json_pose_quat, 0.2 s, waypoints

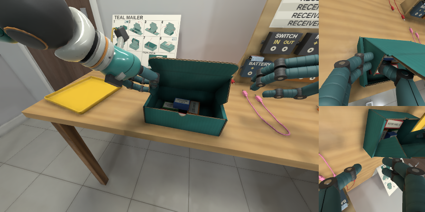R 486 -176 131, 47 60 -64, -24 79 57, 40, tips 0 -29 146, 12 28 147, -12 28 147. L 480 106 111, 63 -37 -68, -22 -93 30, 0, tips 0 10 145, 12 -4 145, -12 -7 147. Base. Head 12 38. Camera 192 18 271, 77 16 -62, 21 -98 0
{"right": {"position": [0.486, -0.176, 0.131], "rotation": [0.272, -0.033, 0.906, 0.323], "gripper": 0.040, "thumb": [0.000, -0.029, 0.146], "index": [0.012, 0.028, 0.147], "middle": [-0.012, 0.028, 0.147]}, "left": {"position": [0.480, 0.106, 0.111], "rotation": [0.184, 0.915, -0.046, 0.356], "gripper": 0.000, "thumb": [0.000, 0.010, 0.145], "index": [0.012, -0.004, 0.145], "middle": [-0.012, -0.007, 0.147]}, "base": [0.000, 0.000, 0.000], "head": [0.208, 0.666]}

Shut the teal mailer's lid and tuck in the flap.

{"right": {"position": [0.493, -0.173, 0.131], "rotation": [0.243, -0.029, 0.909, 0.338]}, "left": {"position": [0.481, 0.107, 0.108], "rotation": [0.185, 0.917, -0.045, 0.352], "thumb": [0.000, -0.010, 0.134], "index": [0.012, 0.001, 0.144], "middle": [-0.012, 0.011, 0.137]}, "head": [0.205, 0.667]}
